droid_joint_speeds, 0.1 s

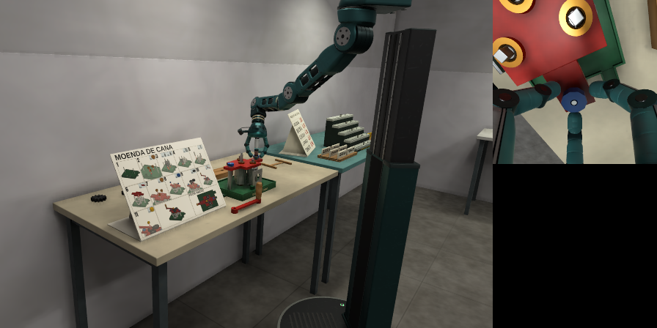R joints 57 46 34 24 -111 40, 365 -372 146, 0 -2 -100, -9 -100 2, 39, tips 0 -28 152, 24 14 152, -24 14 152. Torso joints 838. Base. Camera 508 1330 576, -5 -96 -27, -100 4 4

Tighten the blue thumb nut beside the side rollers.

[-0.24, 0.20, -0.40, -1.17, -0.11, -1.87, 0.74, 0.000, 0.000, 0.000, 0.000, 0.000, 0.000, 0.000, 0.000, 0.000, 0.001, 0.000, 0.000, 0.00]
